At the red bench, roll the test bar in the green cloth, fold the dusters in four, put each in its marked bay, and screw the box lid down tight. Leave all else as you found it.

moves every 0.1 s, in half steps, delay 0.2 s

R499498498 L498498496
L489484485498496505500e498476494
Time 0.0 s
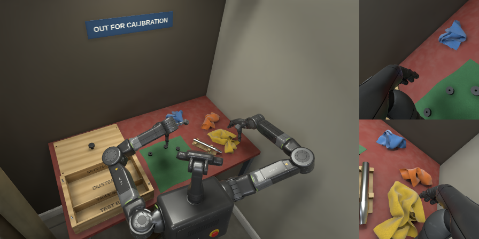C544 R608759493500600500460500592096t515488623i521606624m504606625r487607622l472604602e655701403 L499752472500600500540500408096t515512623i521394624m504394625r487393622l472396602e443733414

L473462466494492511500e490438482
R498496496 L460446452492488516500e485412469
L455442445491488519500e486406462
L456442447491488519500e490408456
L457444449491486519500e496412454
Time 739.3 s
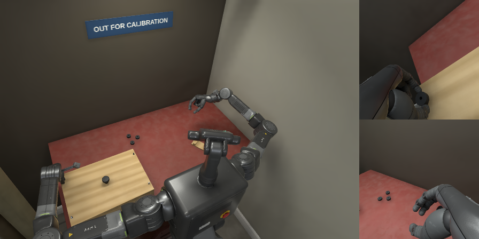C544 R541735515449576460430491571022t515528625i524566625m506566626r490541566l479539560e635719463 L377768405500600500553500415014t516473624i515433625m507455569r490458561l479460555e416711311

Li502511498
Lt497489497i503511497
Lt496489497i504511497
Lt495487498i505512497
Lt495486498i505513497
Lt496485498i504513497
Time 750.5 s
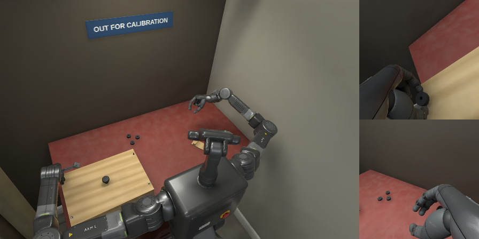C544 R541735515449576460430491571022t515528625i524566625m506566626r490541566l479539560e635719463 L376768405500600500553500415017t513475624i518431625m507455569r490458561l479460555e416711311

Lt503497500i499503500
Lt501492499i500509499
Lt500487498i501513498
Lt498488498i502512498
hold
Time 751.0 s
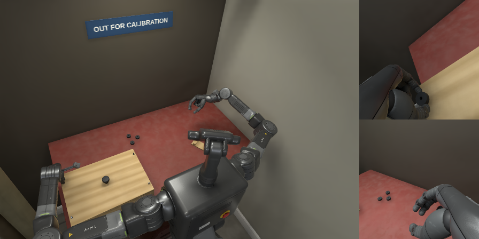C544 R541735515449576460430491571022t515528625i524566625m506566626r490541566l479539560e635719463 L376768405500600500553500415013t517472624i515434625m507455569r490458561l479460555e416711311

hold
hold
Lt498490497
hold
Li502511497
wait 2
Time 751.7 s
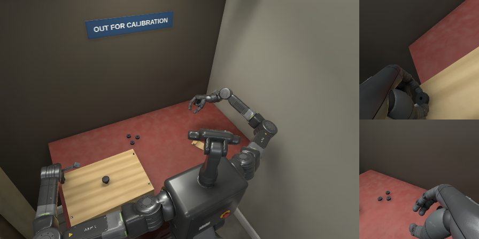C544 R541735515449576460430491571022t515528625i524566625m506566626r490541566l479539560e635719463 L377767405500600500553500415011t515471624i516434626m507455569r490458561l479460555e416711311

Lt501490497i501510497
Lt501495498i500505498
Lt500502499i500498499
Lt500504500i500496500
hold
hold
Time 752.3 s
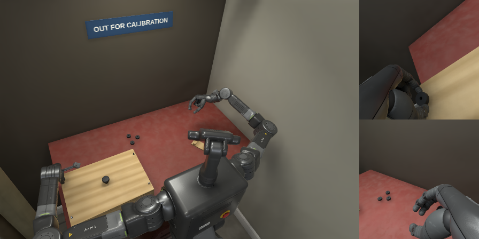C544 R541735515449576460430491571022t515528625i524566625m506566626r490541566l479539560e635719463 L377768405500600500553500415014t515473623i516433625m507455569r490458561l479460555e416711311

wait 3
Li499500500m500501504r500501503l500500502
Lm499501505r500502504
Lr500502504l500501504
Lt500496500i500504500
Lr500500501
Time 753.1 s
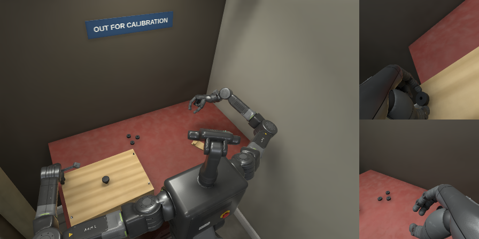C544 R541735515449576460430491571022t515528625i524566625m506566626r490541566l479539560e635719463 L377768405500600500553500415017t515475624i515430625m506456573r490459565l478460557e416711311

Li500505500
Lt500502500i500502500
Lt500498500i500504499r500500499
Lt500493499i501508498m500500497r500500497l501500498
Li501508498
Lt500493498i501508498m500500497r500500497l501499497
Lt501493498i501508498m500500497r500500497
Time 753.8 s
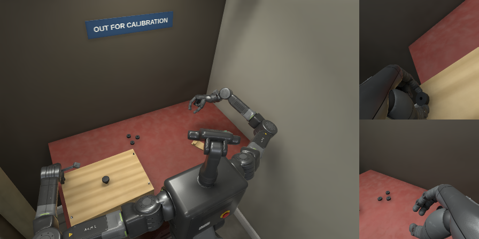C544 R541735515449576460430491571022t515528625i524566625m506566626r490541566l479539560e635719463 L376768405500600500553500415012t515473624i515434625m506456573r490460565l479461559e416711311

Li501509498m500500497r500500497l501500498
Lt501492499m500500497r500500497l500500498
Lm500500497r500500497l500500498
Lt501492498m500500497l500500498
Lm500500497r500499497l500499498
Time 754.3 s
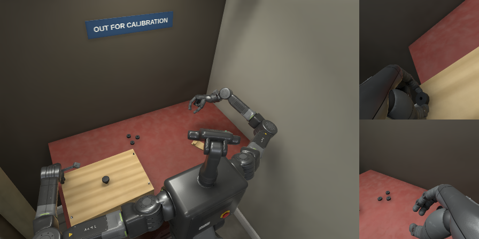C544 R541735515449576460430491571022t515528625i524566625m506566626r490541566l479539560e635719463 L376768405500600500552500415011t515472624i515435625m506456568r490460560l479460555e416711311

Lt501492498i501510498m500500497l500499498
Lt501491498i501510497m500499498l500499498
Lm500499498r500499499
Ll500499499
Lr499499499
